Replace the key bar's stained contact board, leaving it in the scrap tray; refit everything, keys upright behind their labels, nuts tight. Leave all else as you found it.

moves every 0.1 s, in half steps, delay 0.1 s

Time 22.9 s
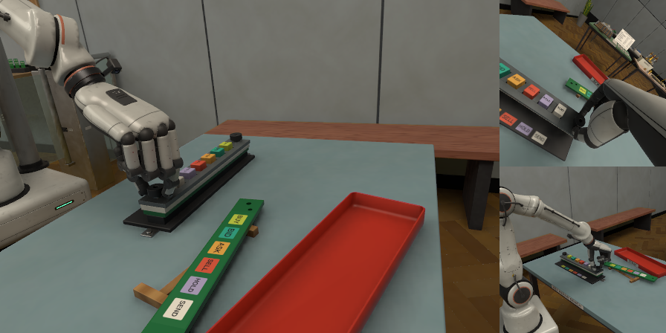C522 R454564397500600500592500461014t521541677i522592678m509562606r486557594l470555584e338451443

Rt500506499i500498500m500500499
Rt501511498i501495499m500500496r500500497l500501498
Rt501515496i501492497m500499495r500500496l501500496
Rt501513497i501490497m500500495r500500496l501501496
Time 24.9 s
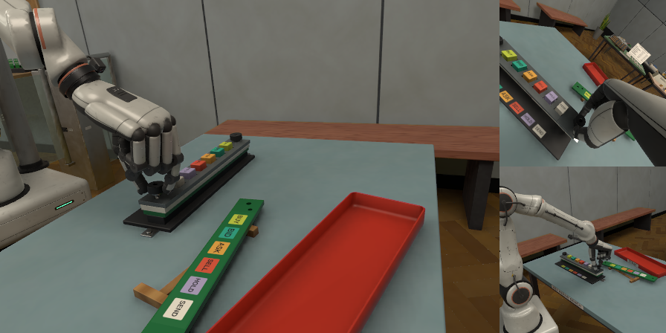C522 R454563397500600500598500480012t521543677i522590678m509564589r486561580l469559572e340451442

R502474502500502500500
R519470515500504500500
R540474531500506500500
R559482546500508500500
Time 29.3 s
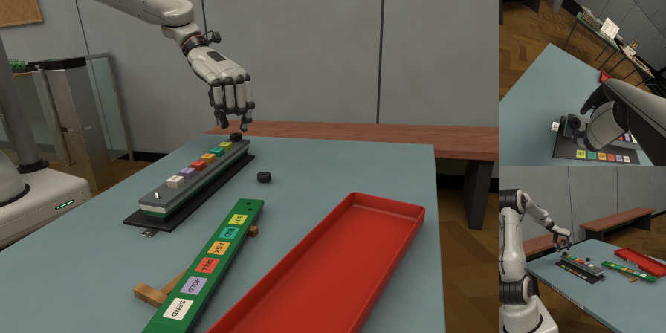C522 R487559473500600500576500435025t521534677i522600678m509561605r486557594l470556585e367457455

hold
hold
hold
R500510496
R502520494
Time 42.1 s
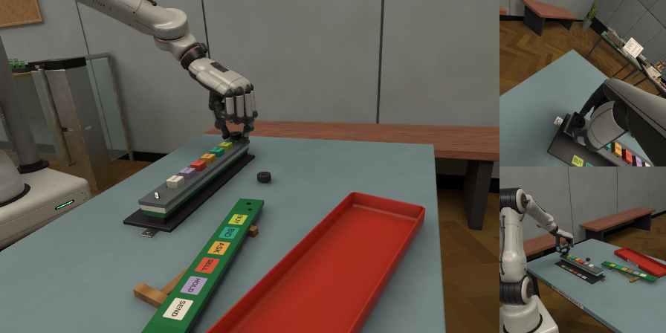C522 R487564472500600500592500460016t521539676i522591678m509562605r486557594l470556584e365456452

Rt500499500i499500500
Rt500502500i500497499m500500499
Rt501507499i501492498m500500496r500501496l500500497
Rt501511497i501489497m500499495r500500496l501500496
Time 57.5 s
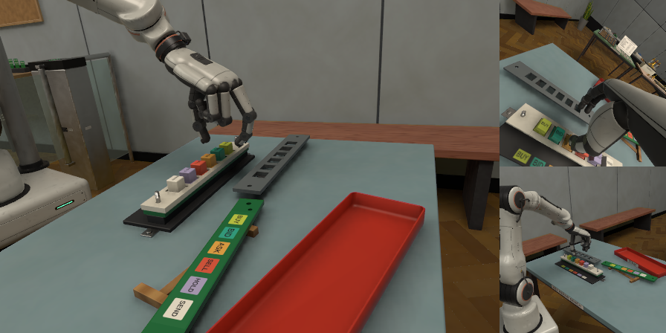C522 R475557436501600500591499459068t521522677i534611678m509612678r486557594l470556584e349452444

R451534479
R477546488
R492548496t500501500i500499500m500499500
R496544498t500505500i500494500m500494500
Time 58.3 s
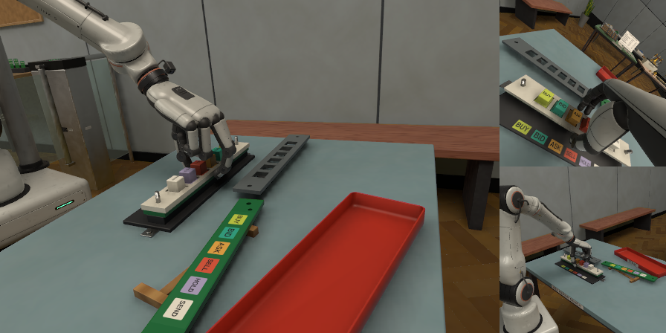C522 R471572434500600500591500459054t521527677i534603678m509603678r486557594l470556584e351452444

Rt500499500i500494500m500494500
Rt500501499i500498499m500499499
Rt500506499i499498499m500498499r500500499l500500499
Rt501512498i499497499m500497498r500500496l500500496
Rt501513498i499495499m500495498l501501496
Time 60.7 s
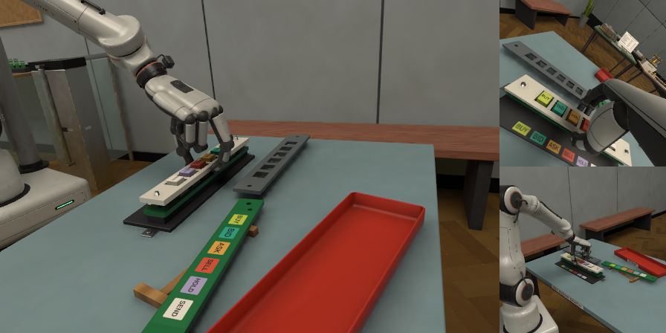C522 R471567434500600500591500459050t521529676i534601678m509601678r485561579l469560572e348452444

R498470500
R498470498
R498476498
R498486498
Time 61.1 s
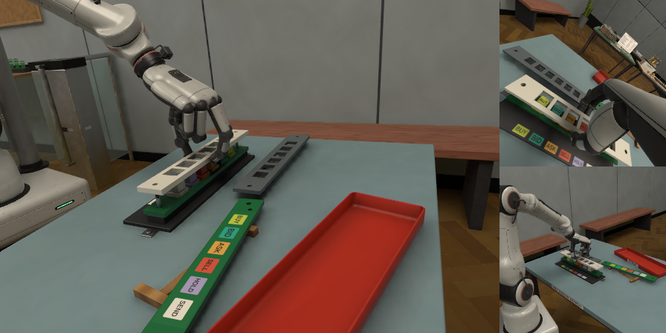C522 R471562434500600500591500459050t522529676i534601678m509601678r485561579l469560572e345451444

hold
R500496500
hold
hold
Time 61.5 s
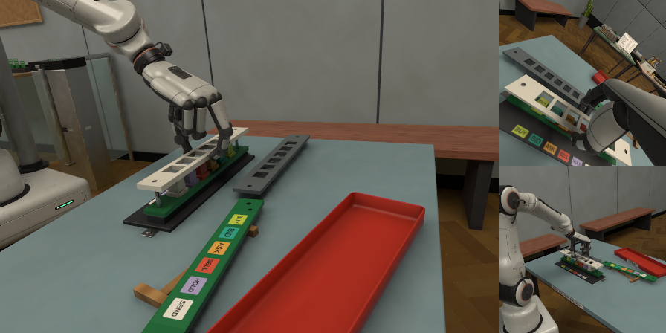C522 R471561434500600500591500459050t522529676i534601678m509601678r485561579l469560572e345451444

hold
R502488502
R512480505
R533478514
R555484524
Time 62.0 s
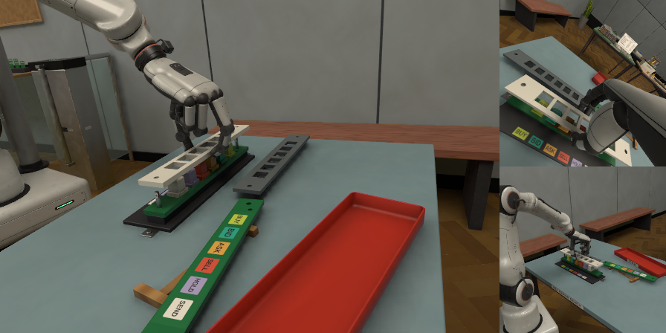C522 R473559435500600500591500459050t521529676i534601678m509601678r485561579l469560572e348452444

R574488535
R584492539
R590496540
R592502540
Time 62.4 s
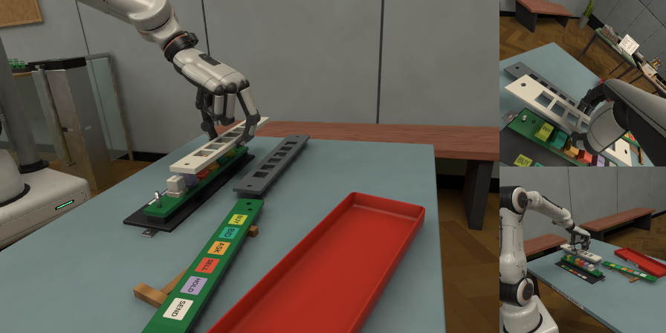C522 R493557444499600500591501459050t522529676i534601678m509601678r485561579l469560572e365455446

R588514540
R580526537
R558540528t500510499i499494499m500495499
R537548518
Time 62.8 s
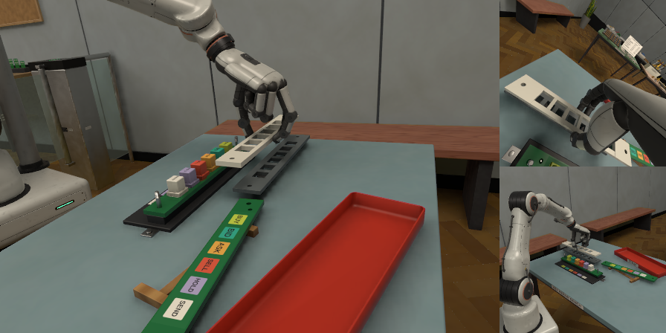C522 R510563452498600500591502459051t521529676i534601678m509601678r485561579l469560572e382463449

R518544507
R504528500
R496512498
hold
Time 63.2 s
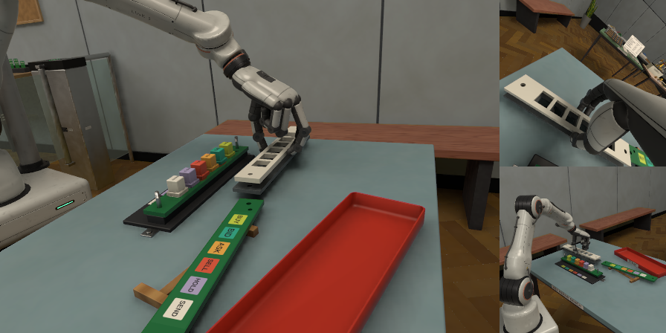C522 R513571453499600500591501459051t521528677i534600678m509601678r485561579l469560572e386466450

hold
R498498500
R498498500
R498502500
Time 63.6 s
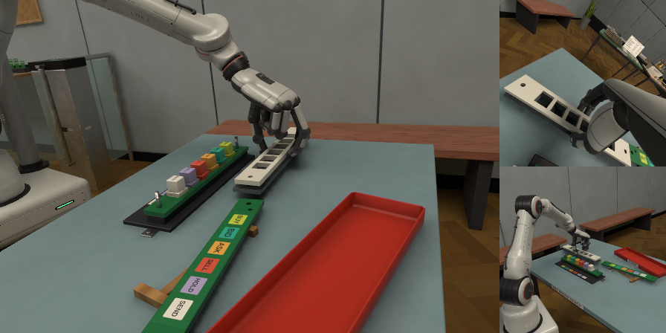C522 R513571453500600500591500459051t521528677i534600678m509601678r485561579l469560572e386466450

R498508498500502500500
R498512498t500506499i500497499m500498499
R498506500t501500500i500500501m500499500
Rt500499500i500501500m500501500
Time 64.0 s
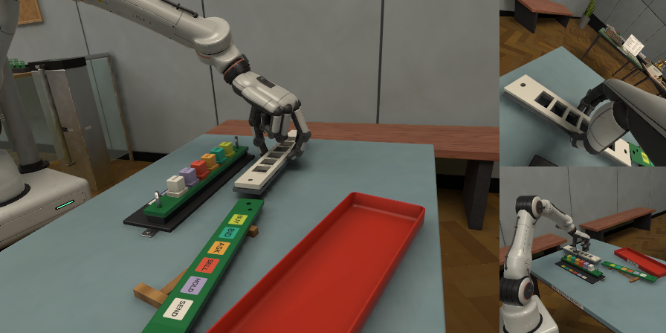C522 R513573453500600500591500459051t521528677i534600678m509601678r485561579l469560572e387466450

Rt500498500i500502500m500502500
Rt500498500i500502499m500503500
Rt500497500i500503500m500503500
Rt500492500i500508500m500509500r500498505l501498505
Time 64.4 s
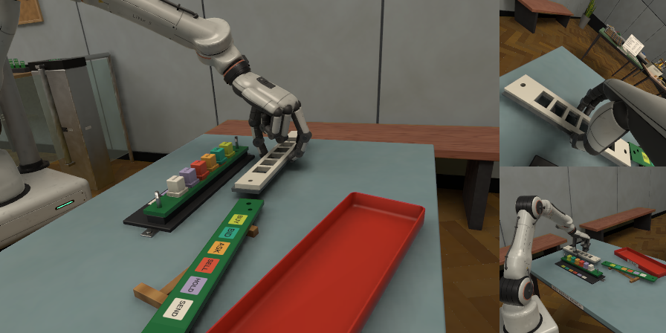C522 R513573453500600500591500459055t521526677i534603678m509603678r485561579l469560572e387466450

Rt500491500i500508500
Rt500492500r501497510l501497508
Rt500497500r501499506l500499505
Rt500505500i500498500m500497500r500498509l501498508
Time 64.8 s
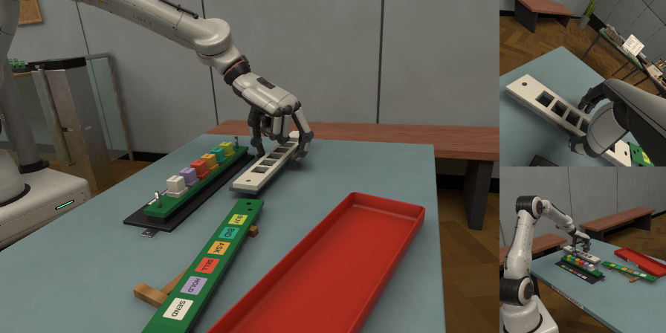C522 R513573453500600500591500459073t521517677i534611678m509612678r486558588l469556580e387466450

R498484500t501507500i500499500m500498499r500499505l501499505
R496466500t500503500i500499500m500498500
R488444495t500501500m500499500r500500501
R477430488t500504500i500497500m500497500r500500499l500500499
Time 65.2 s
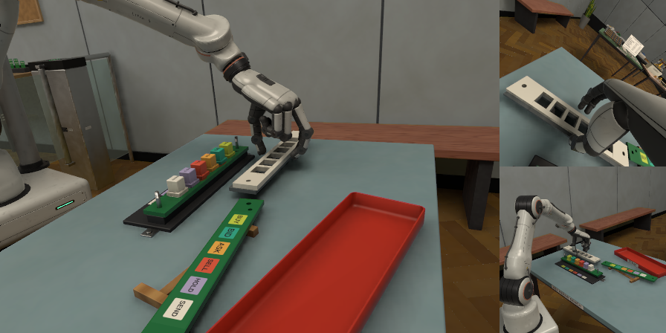C522 R512567453500600500591500459066t521522677i534610678m509609678r486557593l470555584e384465450

R449436477t500501500i499500500m500499500r499500500l501500500
R422454465t500505500i500498500m500498500r500500499l500500499
R406474458500498500500t499500500m500501500r500500501l500500501
R402488458t499500500i500499500
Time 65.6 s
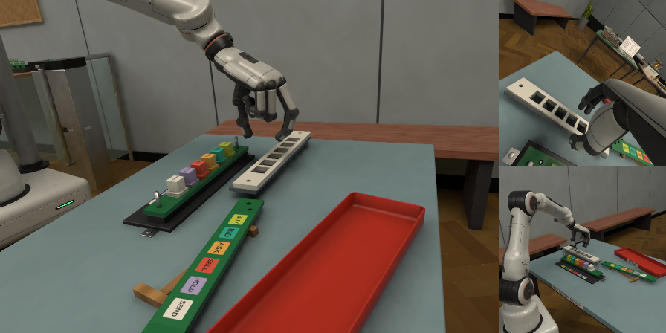C522 R501557447501600500591499459061t521525677i533608678m509607678r486557593l470555584e368457446

R401498456t500499500m500501500
R402502458
R408512458l501500500
R422520465
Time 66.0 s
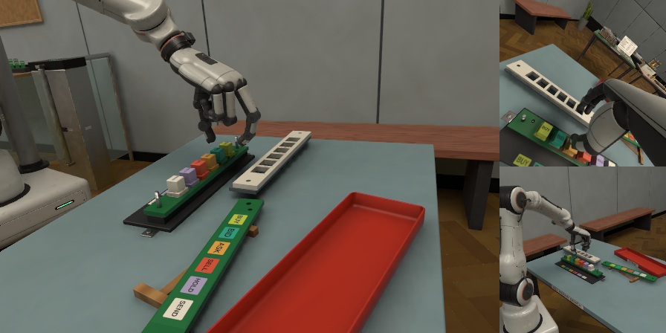C522 R480557438501600500591499459062t521525677i533608678m509608678r486557594l469555585e349452444

R449534477
R479544491
R496552498
R500552500t500502500i500498500m500498500
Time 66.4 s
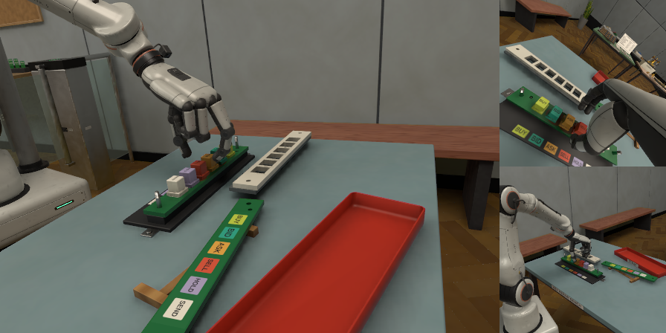C522 R471566434500600500591500459062t521525677i533608678m509608678r486557594l470555585e348452444

R498544500t500505500i500496500m500495500
R498532500i500496500
R498518500t500505500i500496500m500495500
R498508500t500504500i500496500m500495500
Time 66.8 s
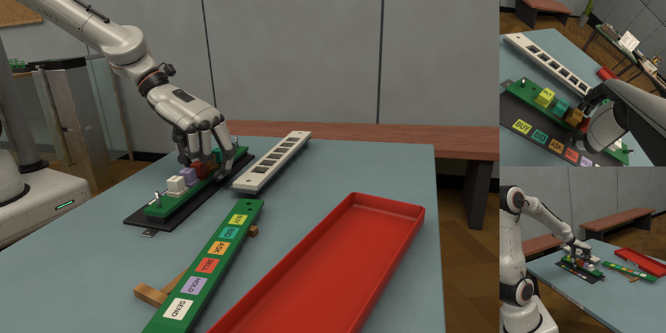C522 R471574434500600500591500459053t521529677i533603678m509603678r486557594l470555585e352452444

Rt500499500i500496500m500495500
Ri500496500m500495500
Ri500496500m500495500
Ri500496500m500499500
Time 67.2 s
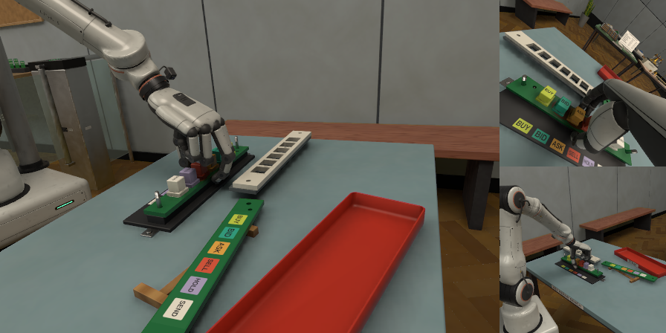C522 R471575434500600500591500459048t521529677i533599678m509598678r486557594l470555585e353452444

Ri500496500m500501500
Ri500496500
Rt500505500i500499500m500497500r500500499
Rt501509499i500498499m500495499r500501497l500501497
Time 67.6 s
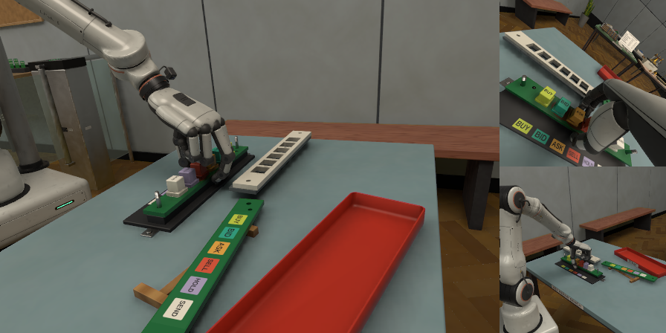C522 R471575434500600500591500459046t521529677i534596678m509597678r486557594l470555585e353452444

Rt501512498i500496499m500493498r500500496l501500496
Rm500495498r500500496l501501496
Rt501512498i499494499m500494498r500500496l501501496
Rr500500496l501501496
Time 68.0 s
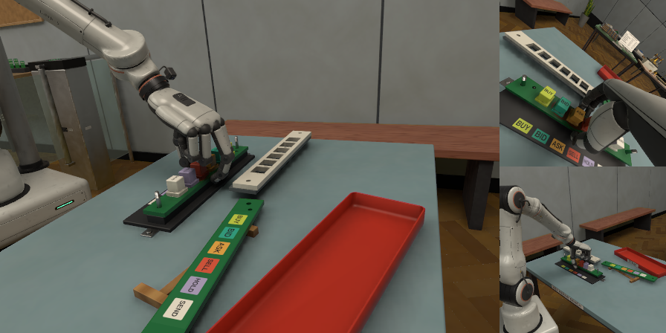C522 R471575434500600500591500459044t521530677i534596678m509596678r486557588l470557579e353452444

Rr500500496
Rr500501496l500501497
R498494498r500501496l500501497
R498490498
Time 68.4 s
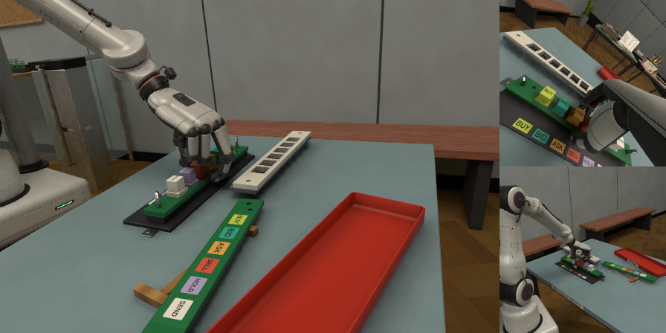C522 R471574434500600500591500459044t521530677i533596678m509596678r486558584l470558576e352452444

R498486500r499501496l500501497
R498482500
R498484500
R498486498r500502499l500501499
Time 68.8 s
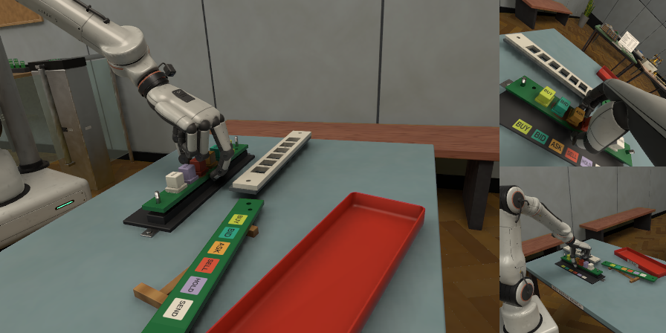C522 R471572434500600500591500459044t521531677i533596678m509596678r486558580l469559573e351452444

R498490498
R498492500
R498494500r499502499
hold
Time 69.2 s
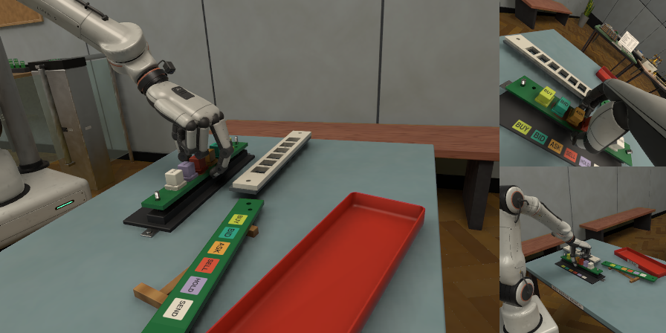C522 R471571434500600500591500459044t521530677i533596678m509596678r486561580l469560572e350452444

hold
R498488500
R498478500
R498468500
R498466498
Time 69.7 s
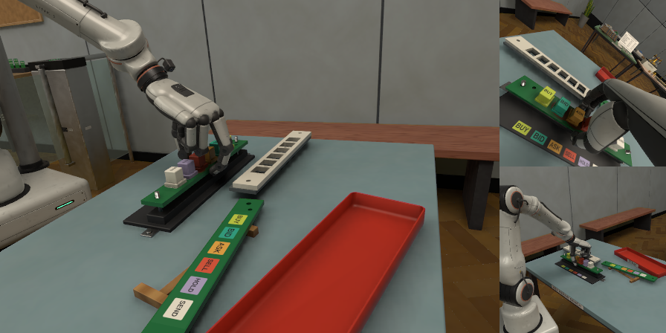C522 R471568434500600500591500459044t521530677i533596678m509596678r485561579l469560572e348452444

R498468498
R496472500
R498478500
R498486498
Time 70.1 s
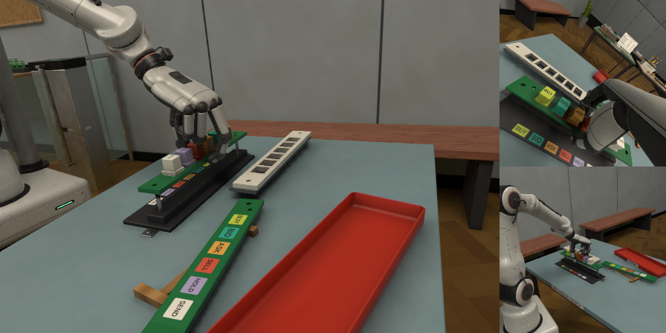C522 R471562434500600500591500459044t521530677i533596678m509596678r485561579l469560572e346451444

R498492498
hold
hold
R502488494
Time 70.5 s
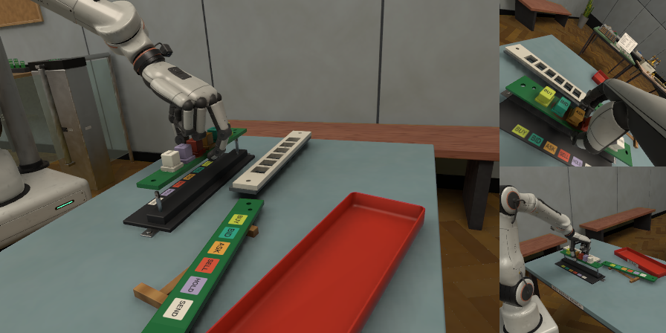C522 R471562434500600500591500459044t521530677i533596678m509596678r485561579l469560572e345451444

R507482484
R516482471500502500500
R523486457
R532488444500504500500
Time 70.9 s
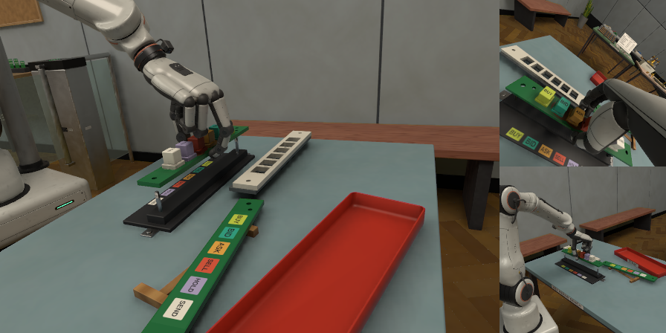C522 R475559428500600500591500459044t522530677i533596678m509596678r485561579l469560572e348452443

R536488434
R538492432500504498500
R540494432498506498500
R540494430498506498500
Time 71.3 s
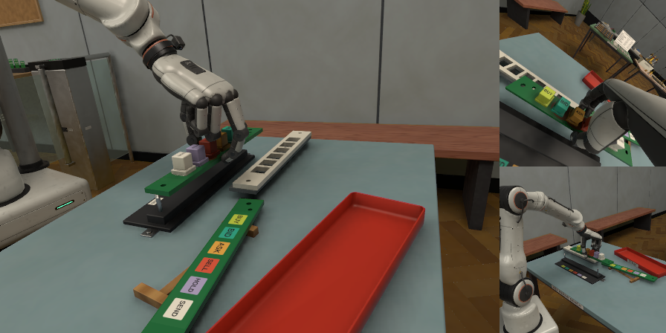C522 R484558414500600500590501456044t522530677i533596678m509596678r485561579l469560572e357453440

R538494430498506498500
R538494430498506498500t500511498
R538494432498506498500
R538494430498506498500
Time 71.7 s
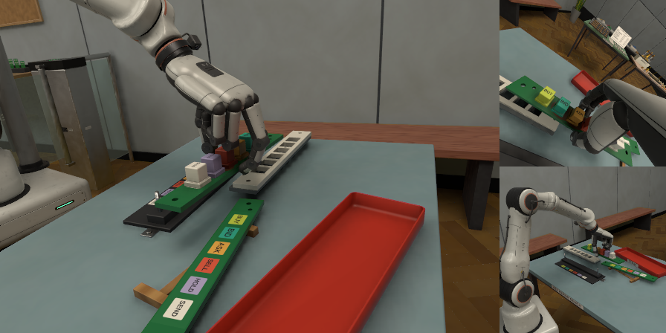C522 R492558400500600500588501452044t521530677i533596678m509596678r485561579l469560572e368457435

R538496432498508498500
R538496432498508498500
R540494430498506498500
R540494430500506498500
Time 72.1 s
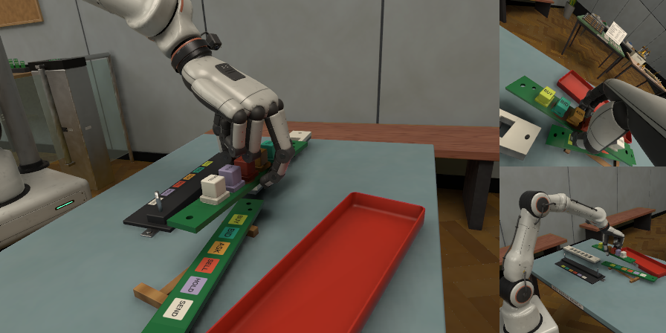C522 R502558383499600500585501448044t521530677i533596678m509596678r485561579l469560572e378462429

R538494432498506498500
R538494432498506498500
R538494432498506498500
R538498430498506498500
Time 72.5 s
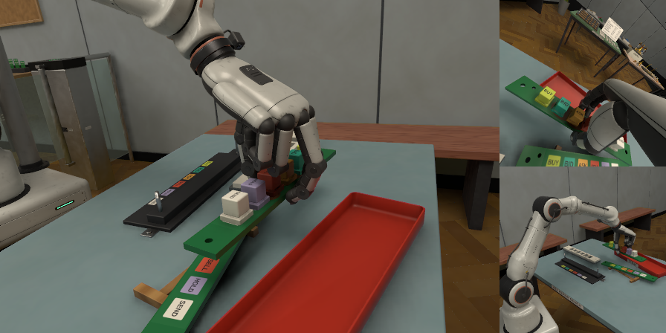C522 R511558368499600501583501444044t521530677i533596678m509596678r485561579l469560572e388470422

R540502432498506498500
R538508434498506498500
R538514436
R531524446498504498500
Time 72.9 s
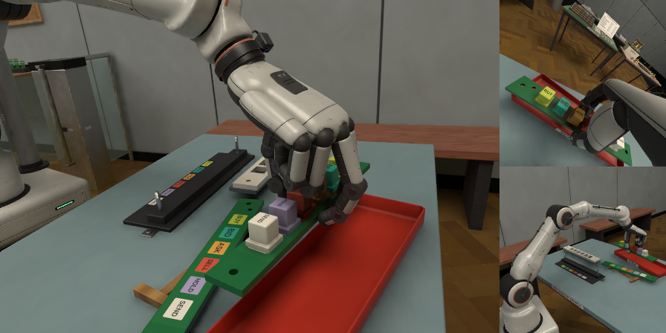C522 R519560355499600501581501441044t521530677i533596678m509596678r485561579l469560572e398482414

R523532459
R511532479
R505524490498502498500
R500512498
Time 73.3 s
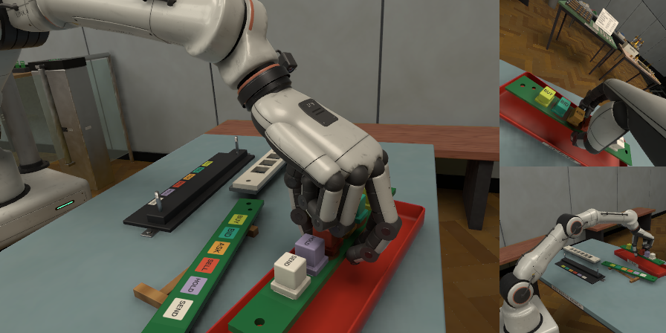C522 R524568347499600500580501439044t521530677i533596678m509596678r485561579l469560572e403490410

R498506500
hold
R498498502
hold
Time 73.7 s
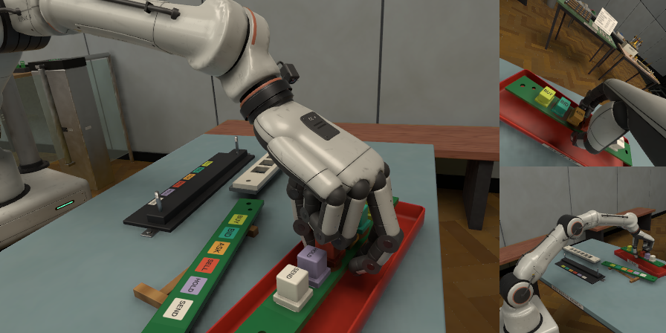C522 R524570347500600500579500439044t521530677i533596678m509596678r485561579l469560572e403490410

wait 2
R496496500
hold
R488496501
R482500505502500498500
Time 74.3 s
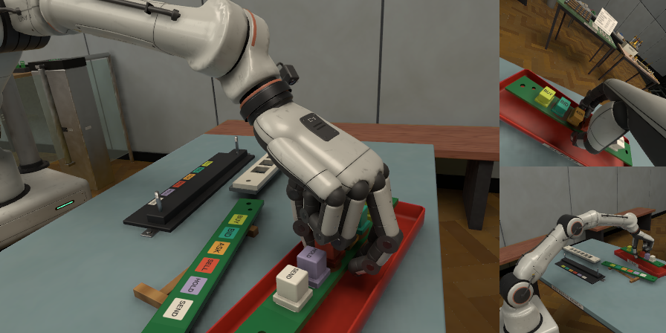C522 R524570347500600500579500439044t521530677i533596678m509596678r485561579l469560572e402489411

R484508505502502498500
R490516503
R496522502
R498522500
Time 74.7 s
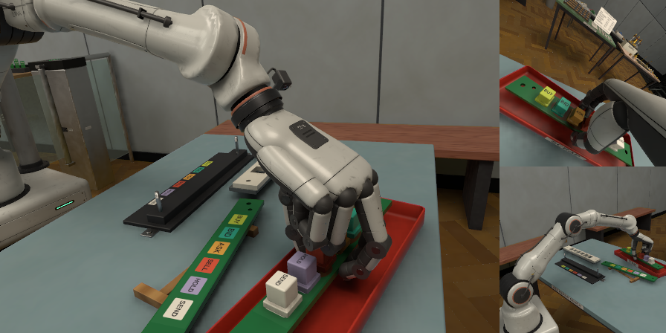C522 R521573348500600501579500438044t521530677i533596678m509596678r485561579l469560572e401488411

R498518500
R498516500t500509499i500496499m499496499
R498508500t500503500i500499500m500498500
Rt500499500i500501500m500501500
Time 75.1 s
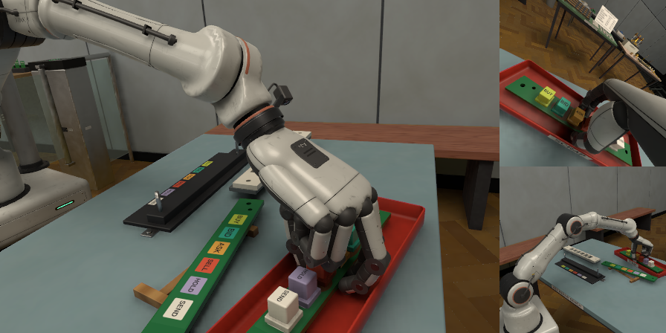C522 R522578348500600501579500438045t521530677i534596678m509596678r485561579l469560572e402489410

Rt500499500i500501500m500501500
Rt500498500i500502500m500502500
Rt500497500i500503500m500503500
Rt500496500i500504500m500504500
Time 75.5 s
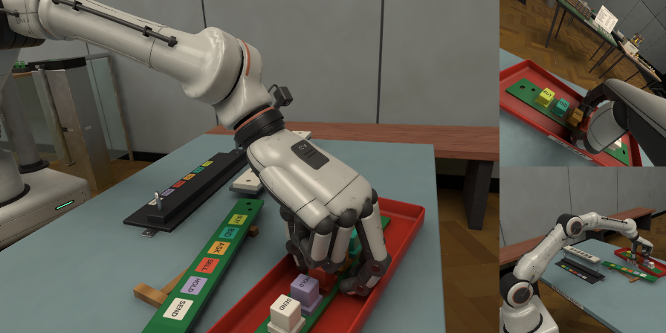C522 R522578348500600501579500438048t521529677i534598678m509598678r485561579l469560572e402489410

Rt500496500m500504500
Rt500496500i500503500m500505500
Rt500495500
Rm501506501r501500500l499500500
Rt500494500
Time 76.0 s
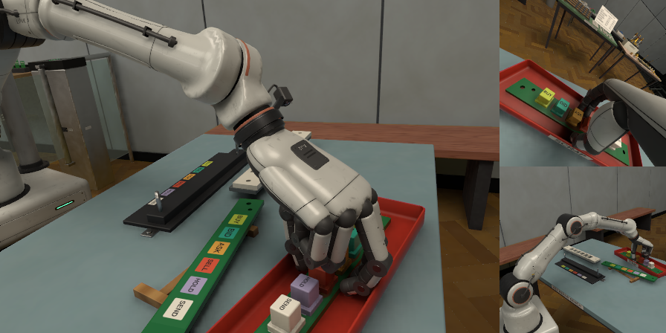C522 R521578348500600501579500438050t521528676i534602678m509598677r486561579l468560572e402489410

Rm501507501
Rt500493500
Rm500508501r499500500l501500500
R496498502t500492500i499500500m500509502
R496484500
R498466500t500490501m500509502
R498448500i500499500
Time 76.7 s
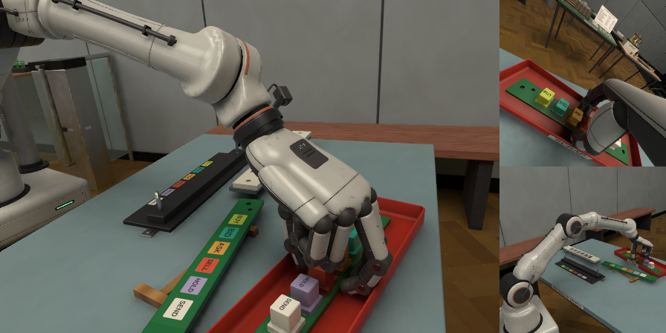C522 R521576348500600501579500438056t521525676i533602678m509603678r486561579l468560572e402488411

R494438502t500501501i501501500m499500500r500496514l502496512
R471442508500494500500t500509500i501499500m500495499r500496513l502496511
R445452515500486500500t501512499m500494499r500499505l501498505
R420472523500480500500t500507499i500500499m500497499r500500502l501500502
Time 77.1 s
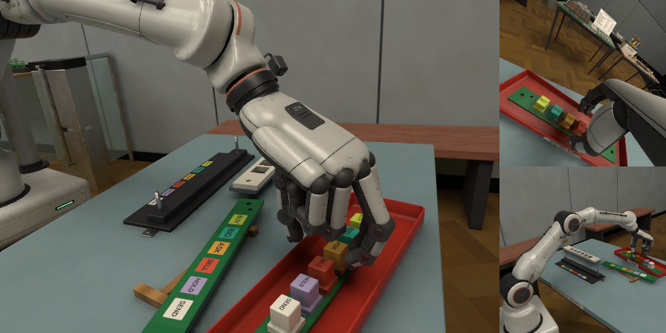C522 R516563350501600500582500442053t521527677i534601678m509603678r486557591l470556582e395480413

R404486528500476500500t500499500i500504500m500503500r500500502l501500502
R398498530502476502500t499495500i500507500m500506500r500500503l500500503
R398506528502474502500r500500503l500500502
R406522526502476502500t500497500
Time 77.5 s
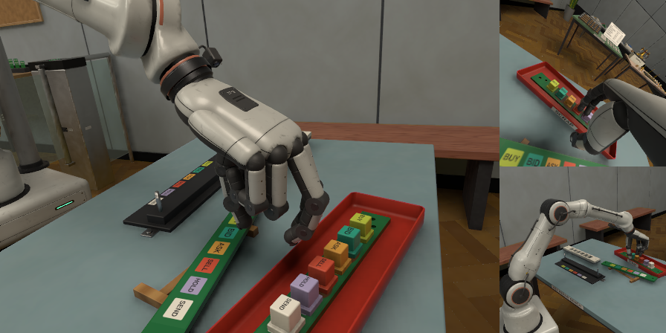C522 R497562355501600499590499456058t521527676i534606678m509607678r486558592l470556584e378465418

R418534523502480502500
R445540517502486502500
R471538508502492502500
R490528501
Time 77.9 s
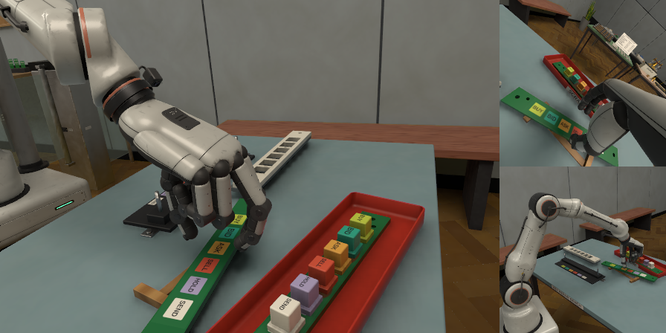C522 R483569359501600499595498469062t521525676i534608678m509608678r486557594l470556585e372462419

R498512500
R498504502
hold
hold
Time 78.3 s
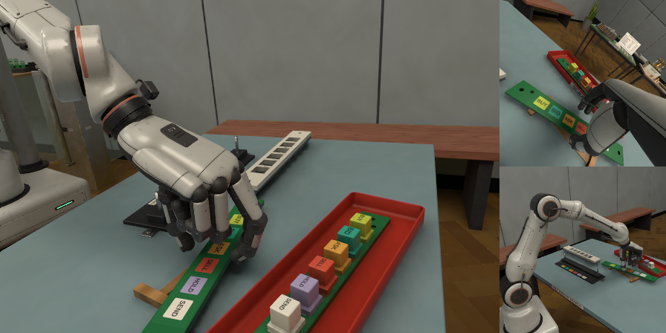C522 R482572359500600500595500469062t521525676i534608678m509608678r486557594l470556585e373462419

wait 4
R498498502
hold
hold
hold
R501498510
R505500520
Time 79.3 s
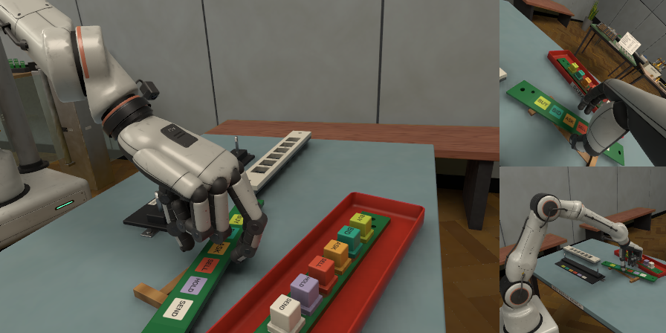C522 R482572360500600500595500469062t521525676i534608678m509608678r486557594l470556585e373462419

R508500529
R508502533
R506510528
R505520520t500504500i500498500m500497500
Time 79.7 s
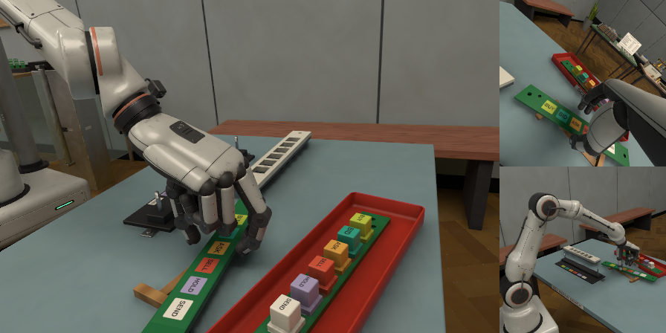C522 R485573366500600500595500469062t521525676i534608678m509608678r486557594l470556585e373462421

R501522510t500506500i500496500m500495500
R498520504i500496500
R498510500t500504500i500496500m500495500
R498504498t500504500i500496500m500495500
